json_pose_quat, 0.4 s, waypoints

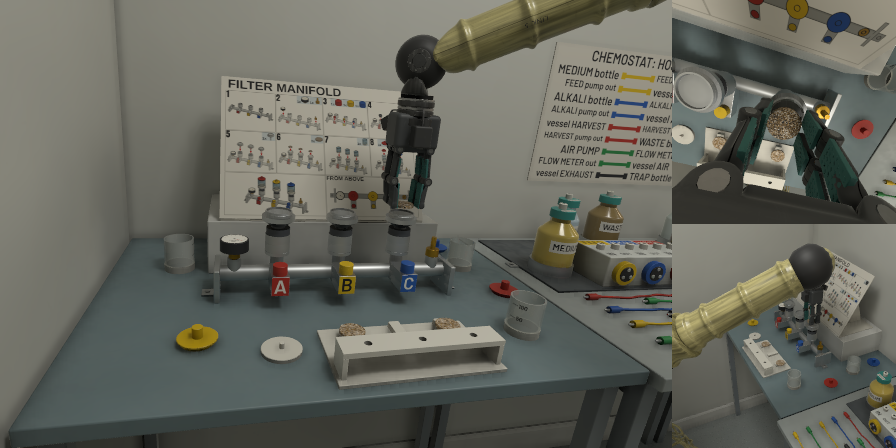R 787 -236 190, 0 0 -100, -35 -94 0, 38. Camera 215 298 362, 79 -54 -29, -54 -84 8
{"arm": {"position": [0.787, -0.236, 0.190], "rotation": [0.001, 0.984, -0.176, 0.002], "gripper": 0.038}}

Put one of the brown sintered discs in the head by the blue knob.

{"arm": {"position": [0.789, -0.239, 0.183], "gripper": 0.034}}
